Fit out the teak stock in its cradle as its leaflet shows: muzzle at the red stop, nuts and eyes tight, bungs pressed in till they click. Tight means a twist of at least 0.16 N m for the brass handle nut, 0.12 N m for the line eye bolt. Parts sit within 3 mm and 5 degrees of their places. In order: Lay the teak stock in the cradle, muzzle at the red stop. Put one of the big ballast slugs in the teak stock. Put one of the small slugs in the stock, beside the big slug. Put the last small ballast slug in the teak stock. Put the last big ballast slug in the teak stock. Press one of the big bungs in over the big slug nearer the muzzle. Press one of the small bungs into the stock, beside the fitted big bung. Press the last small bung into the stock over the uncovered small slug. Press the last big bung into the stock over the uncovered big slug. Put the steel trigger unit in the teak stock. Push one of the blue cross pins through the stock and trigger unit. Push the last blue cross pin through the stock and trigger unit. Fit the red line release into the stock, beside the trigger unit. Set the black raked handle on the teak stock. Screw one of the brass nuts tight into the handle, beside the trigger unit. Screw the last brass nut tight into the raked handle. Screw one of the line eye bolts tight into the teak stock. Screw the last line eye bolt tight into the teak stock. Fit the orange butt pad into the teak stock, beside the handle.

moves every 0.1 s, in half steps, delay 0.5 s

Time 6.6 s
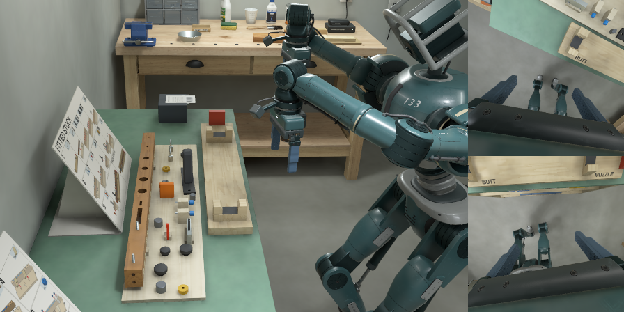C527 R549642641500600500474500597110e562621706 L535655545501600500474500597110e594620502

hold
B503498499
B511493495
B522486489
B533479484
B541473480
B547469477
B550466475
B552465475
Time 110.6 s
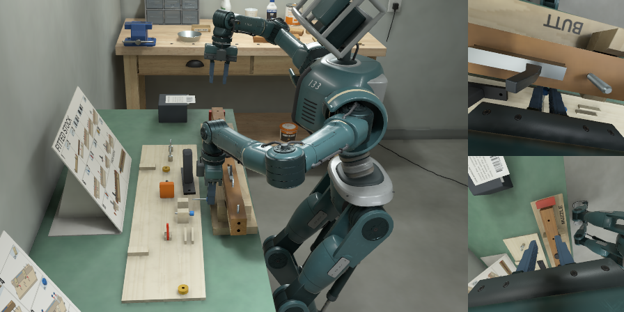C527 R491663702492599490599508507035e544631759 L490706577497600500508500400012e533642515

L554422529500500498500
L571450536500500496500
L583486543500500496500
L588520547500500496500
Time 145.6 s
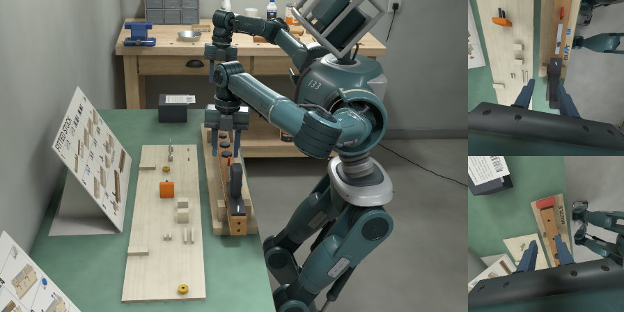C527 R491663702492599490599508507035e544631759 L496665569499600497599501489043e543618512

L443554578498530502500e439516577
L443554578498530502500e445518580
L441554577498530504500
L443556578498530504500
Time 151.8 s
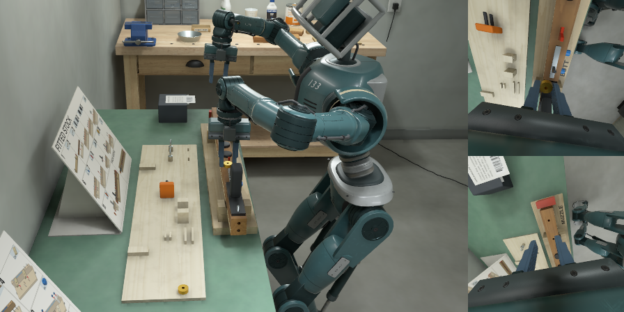C527 R491663702492599490599508507035e544631759 L503679576500599490600500508024e538620515

hold
hold
hold
L501502492
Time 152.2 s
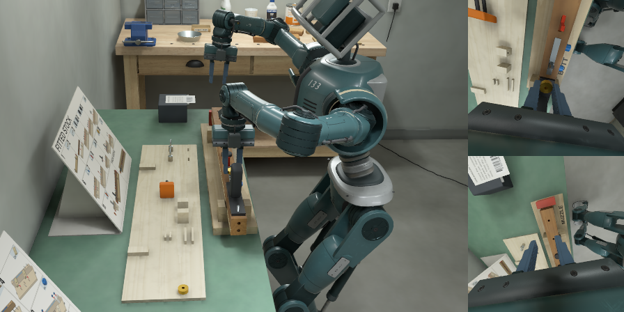C527 R491663702492599490599508507035e544631759 L505681574501599490600500510024e539621513

L503504486
L505506482498500498500
L503506484
L501504490
L500504496
L500508500
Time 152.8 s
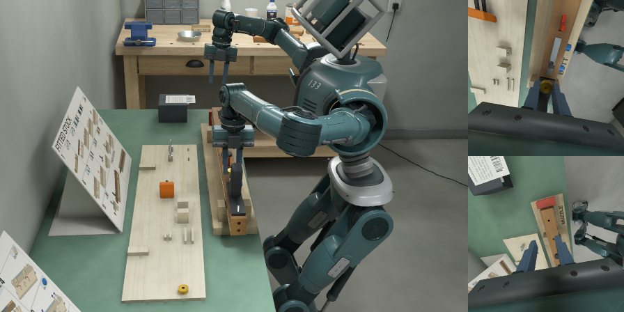C527 R491663702492599490599508507035e544631759 L505682574501599490600500510024e539621513

L500510500
hold
hold
hold
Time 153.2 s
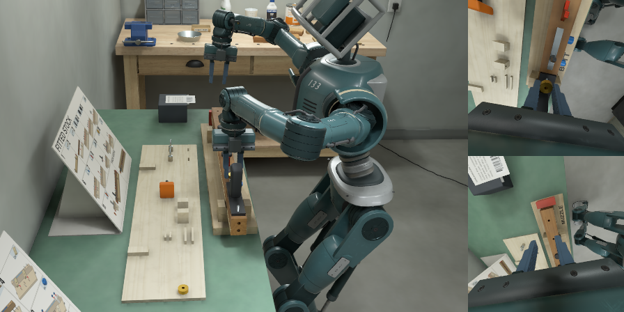C527 R491663702492599490599508507035e544631759 L505683571502599489600499510024e541623511

L500504500
L500508500
L500510500
L500510500
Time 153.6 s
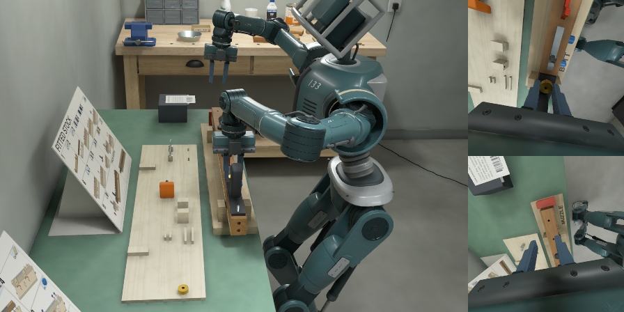C527 R491663702492599490599508507035e544631759 L505685571502599489600499510024e541623511

hold
hold
L498502500500544496504e500496502
L498502500501590490500
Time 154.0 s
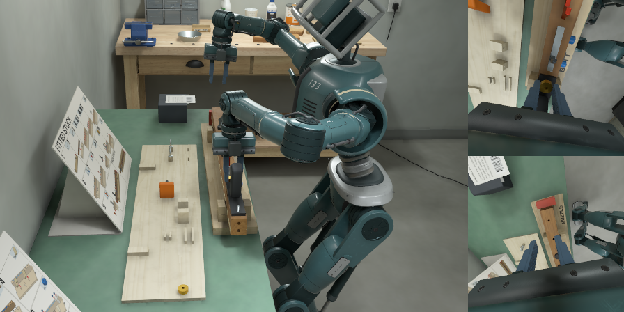C527 R491663702492599490599508507035e544631759 L505686571502599489600499510024e541624511

L498502500501606488500
L500502500501606488500
L500500498501606488500e500502500
L500500498501606486500
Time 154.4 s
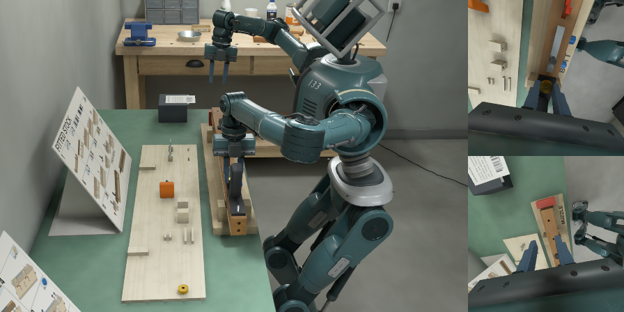C527 R491663702492599490599508507035e544631759 L506686571502599489600498497024e541624511

L500500498499608486500
L500502498499608488500
L502502498499606488500e498500502
L502500498501606488500
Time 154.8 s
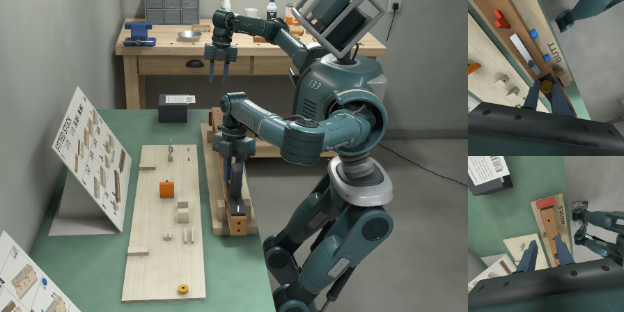C527 R491663702492599490599508507035e544631759 L505687571501599489566491426024e541625511

L502500496499608486500
L502500496499608488500
L500500496499606488500e500502498
L500500496499606488500
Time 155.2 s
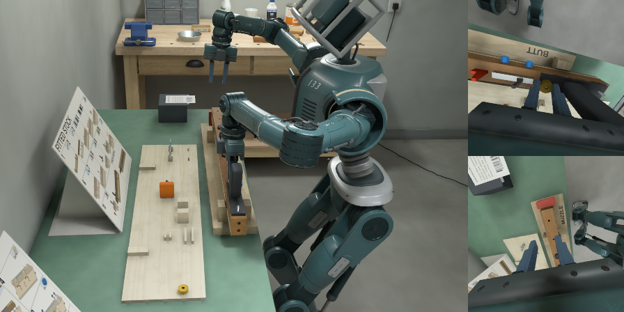C527 R491663702492599490599508507035e544631759 L505687571501599489501489401023e540627511

L500500496499606488504
L498500496501606488500
L498500496501606488500e502504496
L500500496501608488500
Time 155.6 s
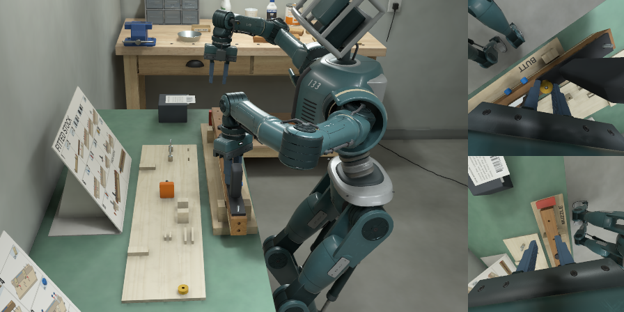C527 R491663702493599490599508507035e544631759 L505687571501599489428494431023e540628511

L500502496499608488500
L498502496499606488500e498500502
L498502496499606486500
L498502496499606486500
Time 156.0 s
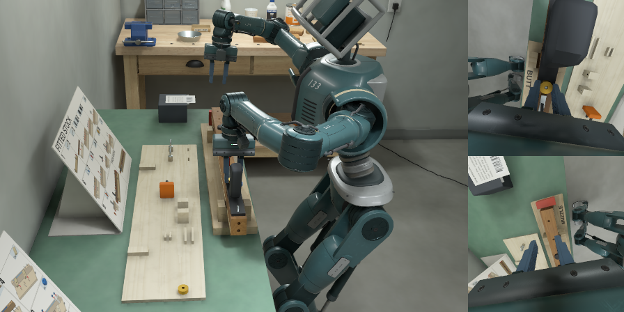C527 R491663702492599490599508507035e544631759 L505687571502599489401503514023e540629510

L498502498499608488500
L498502498499608488500e498502500
L498502498499606488500
L496500498501606490500
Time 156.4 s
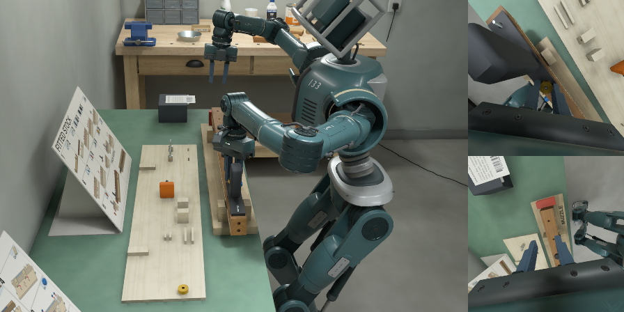C527 R491663702492599490599508507035e544631759 L506687571501599490435509575023e540629510

L496500498501606490500e500500500
L498500498501600490514
L498500500499562494509
L498500500498522498500
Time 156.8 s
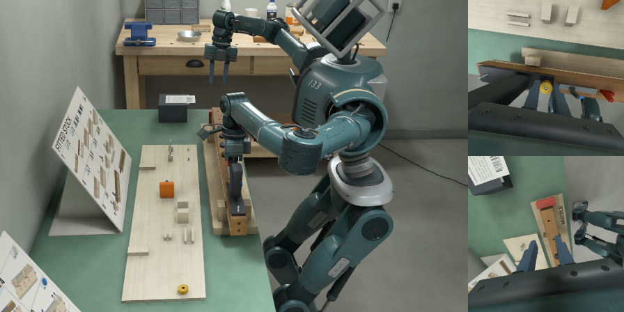C527 R491663702492599490599508507035e544631759 L506687571502599489521510597023e540631510

hold
L500500500500492502500
L500500500500454506500
L500500500499414510500
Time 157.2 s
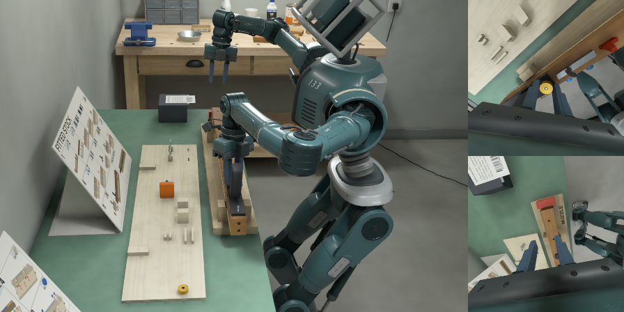C527 R491663702492599490599508507035e544631759 L506687571502599489577505563032e540631510

L500500500499396512500e502492500
L500500500499392512500
L500500500499390512500
L500500500499392512500
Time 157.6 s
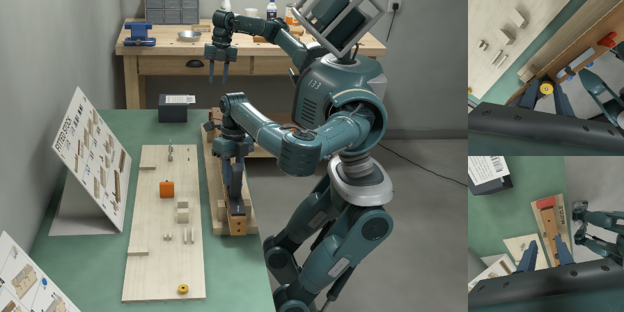C527 R491663702492599490599508507035e544631759 L505687571502599489568507573032e540631510

L500500500499392512500e502494498
L500500500499392512500
L500500500499392512500
L500500500499392512500e502492500
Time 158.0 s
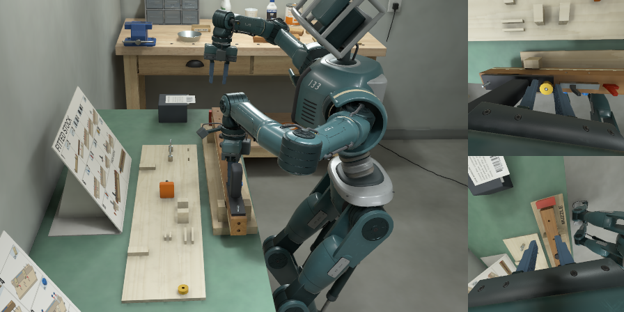C527 R491663702492599490599508507035e544631759 L505687571502599489493512599032e540631510

L500500500499392512500
L500500502499392512500
L500500500499392512500
L500500500499392512500e502490500
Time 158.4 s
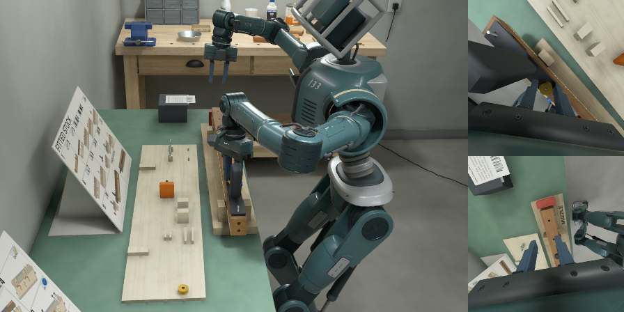C527 R491663702492599490599508507035e544631759 L505687570502599488429509570032e540630510

L500500500499390512500
L500500500499390514500
L500500500499392512500
L500500500499392512500e502492500
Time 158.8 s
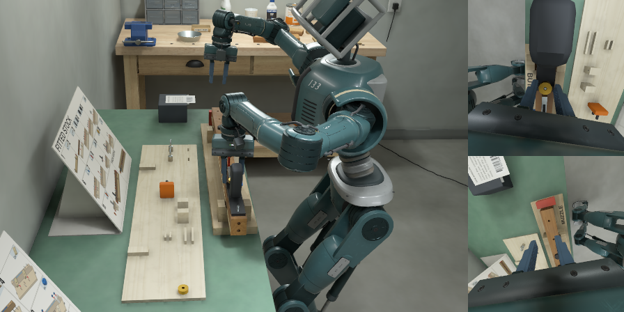C527 R491663702492599490599508507035e544631759 L505687571502599489400502496032e540629511

L500500500497392512500
L500500500497392512500
L500500500499392512500
L500500500499392512500e502490500
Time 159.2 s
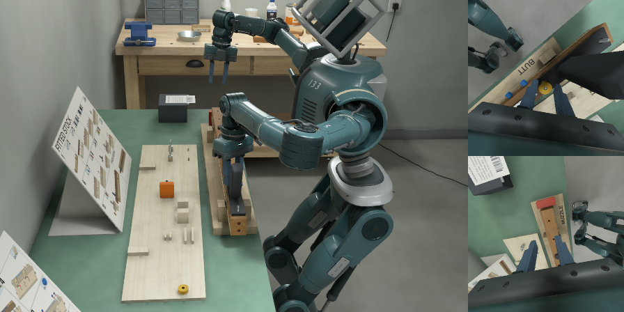C527 R491663702492599490599508507035e544631759 L505687571502599489444492418032e540628510

L500500500499392512500
L500500500499392512500
L500500500499392512500
L500500500499392512500e502490502
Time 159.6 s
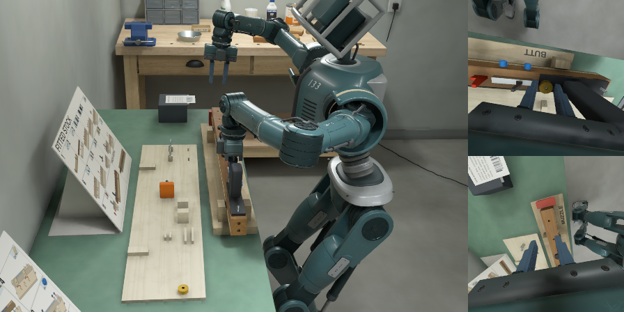C527 R491663702493599490599508507035e544631759 L505687571502599489523489403032e540627511

L500500500499392512500
L500500500499398510500
L500500500500436506500
hold
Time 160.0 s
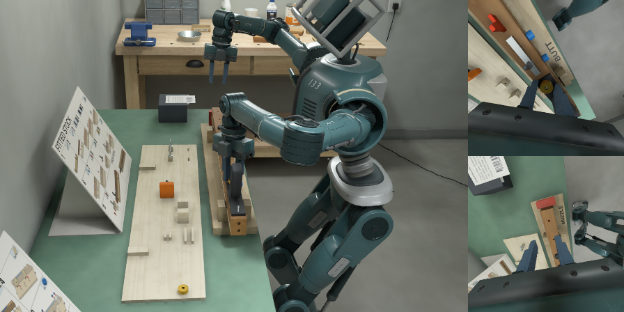C527 R491663702492599490599508507035e544631759 L505687571502599489587493451032e541625511

hold
L500500500500500500493
hold
hold
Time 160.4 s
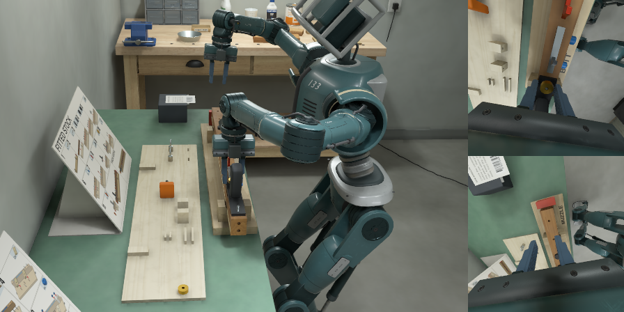C527 R491663702492599490599508507035e544631759 L505687571502599489599500515032e541624511

L500500500500500500493
hold
L498500500
hold
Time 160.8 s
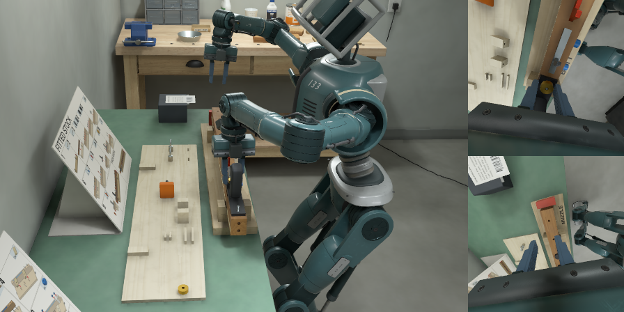C527 R491663702492599490599508507035e544631759 L506687571502599489598500519025e541624511

L498500500500500500493
L498500500500500500504
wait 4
L498500500500546496500
L498500500501592492500e500500500
L498500498501608488500
L498500498501608486500
L500500498501608486500
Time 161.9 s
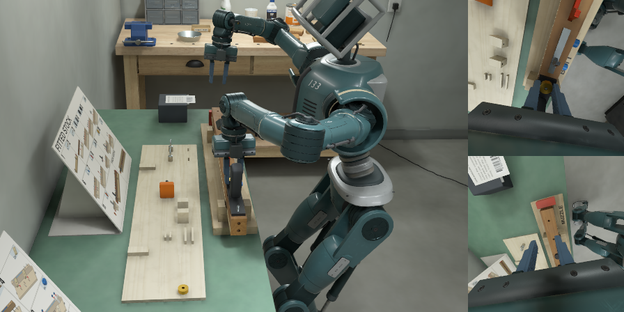C527 R491663702492599490599508507035e544631759 L506687571502599489598500519023e541624511

L500500500501608488500e498502502
L500500500499608488500
L500500498499610488500
L498500498501610488500
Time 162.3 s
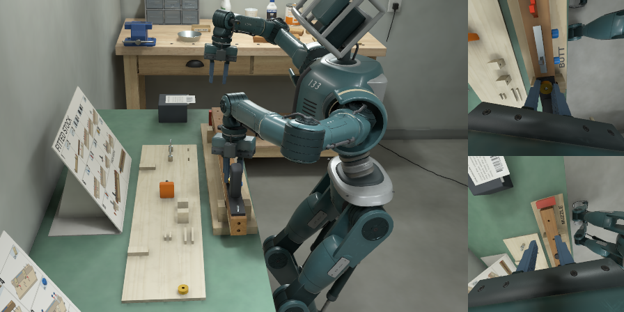C527 R491663702492599490599508507035e544631759 L505687571501599489594495465023e541624511

L498500498501608488500e500502500
L498500498501608488500
L498500498499608488500
L498500498499608490500
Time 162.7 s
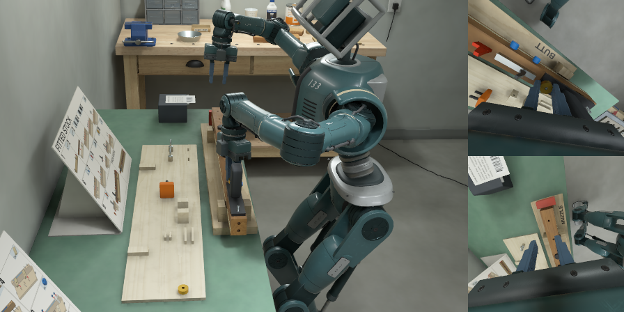C527 R491663702492599490599508507035e544631759 L506687571502599489528489405023e540626511

L498500498501608490500e500500500
L498500498501608488500
L498500498501608488500
L498500498501608488500
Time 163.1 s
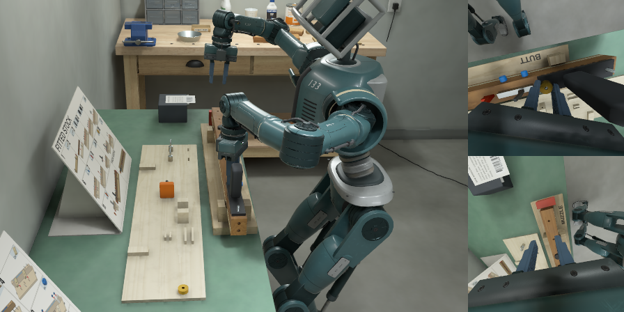C527 R491663702492599490599508507035e544631759 L506687571502599489448492415023e540628511

L498500498501610488500e500502500
L500500498501610488500
L500500498499608486500
L500500498499608486500e498502500
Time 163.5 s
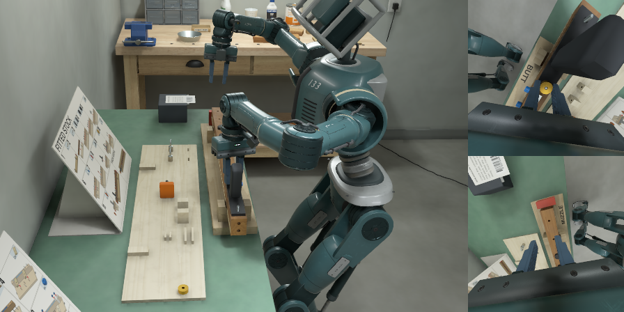C527 R491663702492599490599508507035e544631759 L506687571502599489402500480023e540629511

L498500498499608486500
L498500498499608488500
L498500498501608488500e500502500
L498500498501608488500
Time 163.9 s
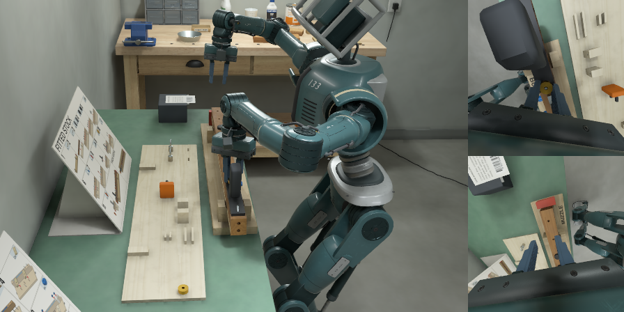C527 R491663702492599490599508507035e544631759 L505687571501599489414506550023e540629510

L498500498499608488500
L498500498499608490500e498500502
L498500498501602490515
R500500500 L498500498500564494509
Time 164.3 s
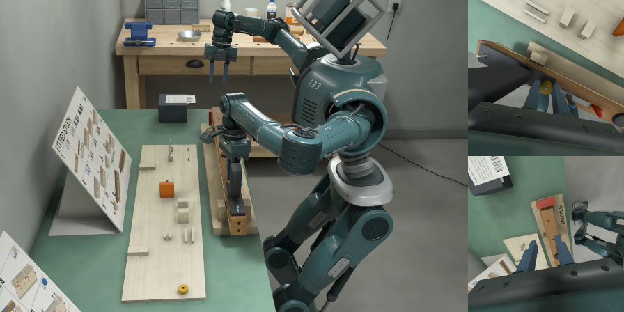C527 R491663702492599490599508507035e544631759 L506687571502599489489511599023e540631510

hold
hold
L500500502498494500500
L500500502500456504500
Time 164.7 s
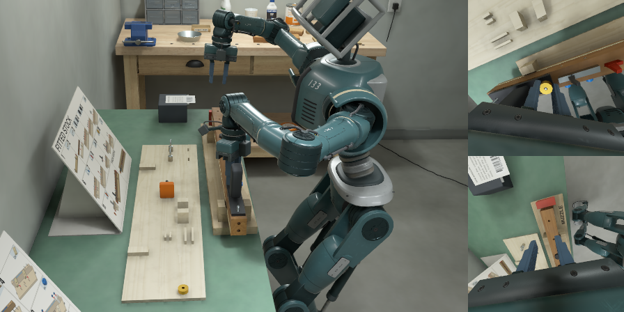C527 R491663702492599490599508507035e544631759 L506687571502599489565507576023e540631510

L500500500499412510500
L500500500499394512500e502492500
L500500500499392512500
L500500500499392512500
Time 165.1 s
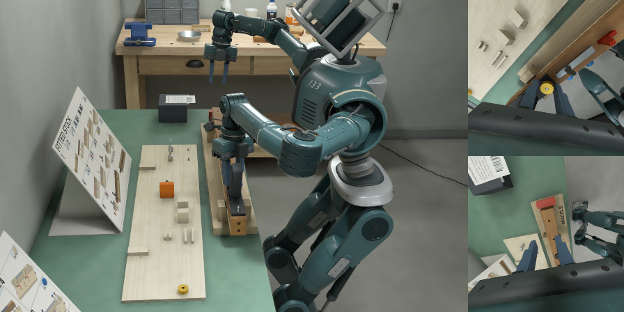C527 R491663702492599490599508507035e544631759 L505687570502599489577506563032e540632510

L500500500499392512500
L500500500499392512500e500492502
L500500500499392512500
L500500500499392512500
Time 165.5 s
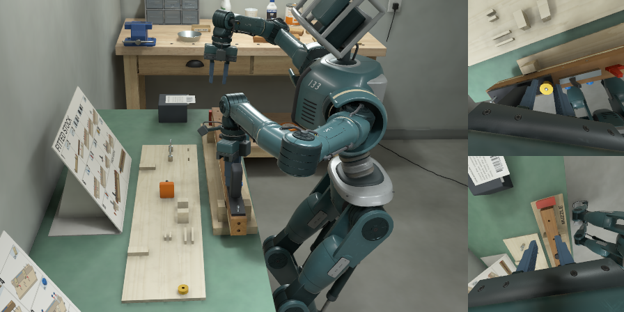C527 R491663702492599490599508507035e544631759 L505687571502599489524510596032e540631510

L500500500499392512500
L500500500499392512500e500490504
L500500500499392512500
L500500500499390512500
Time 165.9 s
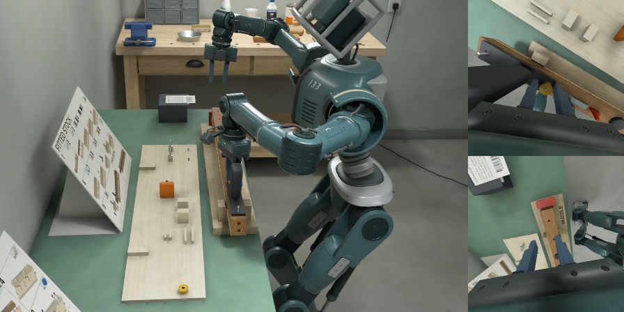C527 R491663702492599490599508507035e544631759 L505687571502599489445510583032e540630510

L500500500499390512500
L500500500499392512500e502492500
L500500500499392512500
L502500500497392512500
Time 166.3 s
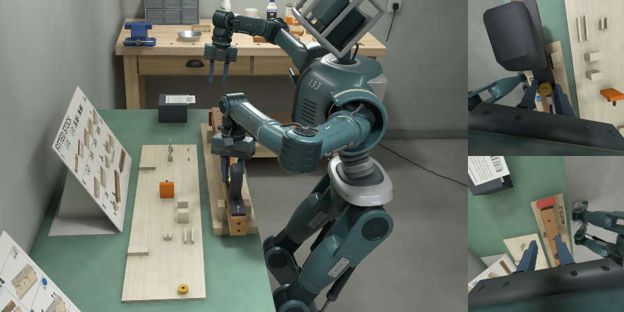C527 R491663702492599490599508507035e544631759 L505687571502599489404505526032e540629510

L500500500497392512500
L500500500499392512500e502490502
L500500500499392512500
L500500500499392512500
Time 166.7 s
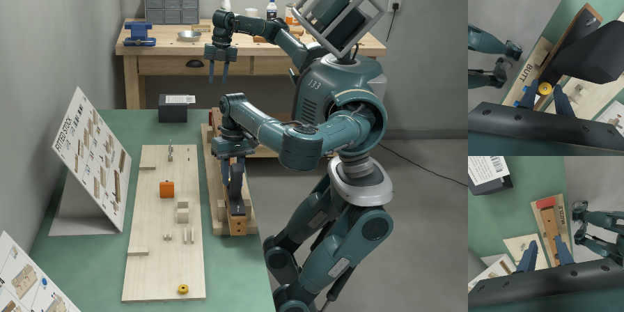C527 R491663702492599490599508507035e544631759 L505687571502599489422495438032e540628511

L500500500499392512500
L500500500499392512500
L500500500497392512500e500488502
L500500500497392512500
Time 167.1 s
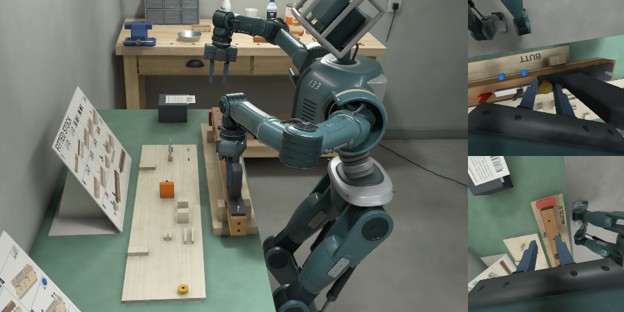C527 R491663702493599490599508507035e544631759 L505687571502599489482489402032e540627511

L500500500499392512500
L500500500499392512500
L500500500499398512500e502488502
L500500500499436508500
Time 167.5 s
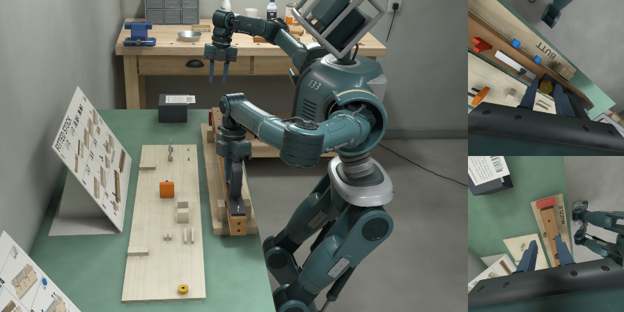C527 R491663702492599490599508507035e544631759 L505687571502599489560490421032e541626511

L500500500500478502500
L500500500
L500500500500500500493
hold
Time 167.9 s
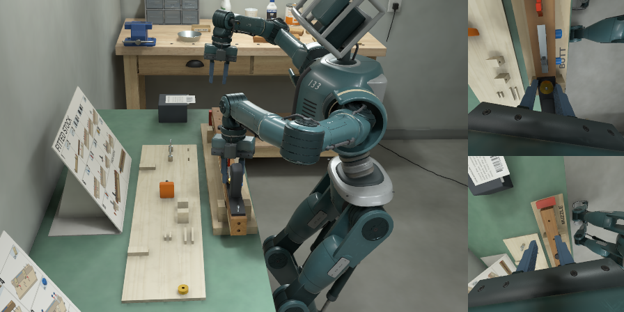C527 R491663702492599490599508507035e544631759 L505687571502599489600498500032e541624511

L500500500500502500493
hold
L498500500500500500493
hold
